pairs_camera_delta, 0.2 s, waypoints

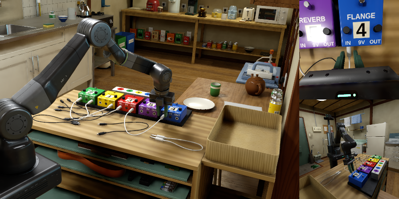R 61 68 1618, 4 81 58, 94 17 -30, 25. Base. Camera 720, 5 -93 -37

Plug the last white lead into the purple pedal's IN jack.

position x=+0 y=-18 z=-23 rotation rx=+0.5 ry=-8.8 rz=-3.5 | base forward=+0 left=+0 turn_left=+0.0
